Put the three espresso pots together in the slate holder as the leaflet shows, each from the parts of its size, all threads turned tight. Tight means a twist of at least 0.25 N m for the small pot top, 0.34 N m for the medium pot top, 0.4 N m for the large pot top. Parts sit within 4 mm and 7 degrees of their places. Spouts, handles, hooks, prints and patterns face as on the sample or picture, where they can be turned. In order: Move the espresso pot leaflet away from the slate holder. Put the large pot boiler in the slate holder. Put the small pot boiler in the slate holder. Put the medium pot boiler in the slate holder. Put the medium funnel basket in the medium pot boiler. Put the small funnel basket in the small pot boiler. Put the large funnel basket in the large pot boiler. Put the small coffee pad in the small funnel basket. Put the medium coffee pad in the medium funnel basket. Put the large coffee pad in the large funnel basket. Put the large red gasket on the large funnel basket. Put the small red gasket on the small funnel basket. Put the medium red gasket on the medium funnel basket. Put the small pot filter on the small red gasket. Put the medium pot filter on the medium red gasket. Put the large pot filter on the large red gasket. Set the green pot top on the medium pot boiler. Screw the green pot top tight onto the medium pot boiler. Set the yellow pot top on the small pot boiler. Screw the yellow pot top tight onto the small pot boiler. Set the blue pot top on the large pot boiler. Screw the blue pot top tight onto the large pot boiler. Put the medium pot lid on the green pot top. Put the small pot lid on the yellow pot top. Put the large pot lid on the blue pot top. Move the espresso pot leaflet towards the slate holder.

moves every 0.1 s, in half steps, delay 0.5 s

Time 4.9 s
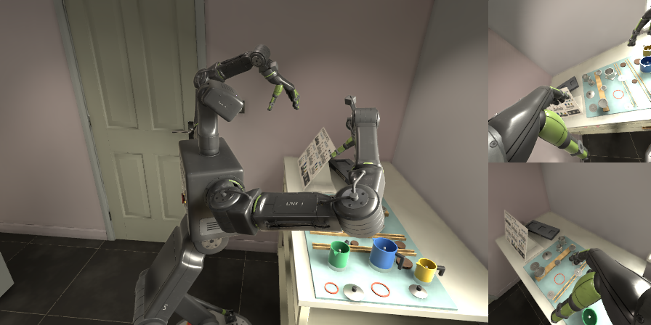C525 R590594475461573556591521535096t515488623i524605624m506606625r490540567l479539560e562585373 L544570535500600499404499472096t515512623i521394624m504394625r487393622l472396602e460551568

R540438506560526568500e498518488
R560440491562532572500e497522483
R581448474563536577500e496520485
R600462455562538581500e496516487
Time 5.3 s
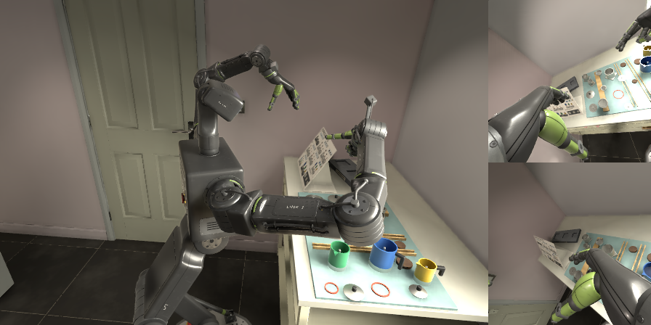C525 R589583485450523583583542538096t515488623i524605624m506606625r490540567l479539560e562589370 L544570535500600499404499472096t515512623i521394624m504394625r487393622l472396602e460551568

R617480435564542583500e496518487
R630498417566546583500
R637520398568550585500
R636536377574554586500
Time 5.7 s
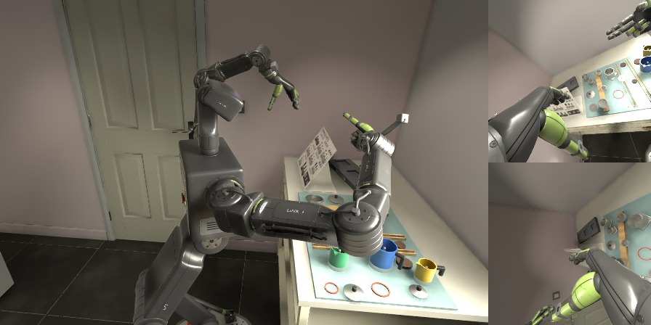C525 R603568484476459588563563546096t515488623i524605624m506606625r490540567l479539560e561593367 L544570535500600499404500472096t515512623i521394624m504394625r487393622l472396602e460551568

R631550360580558585500
R619560344588560583500e502510500
R600562339596562574500e502506502
R574558348600562562500e508504511
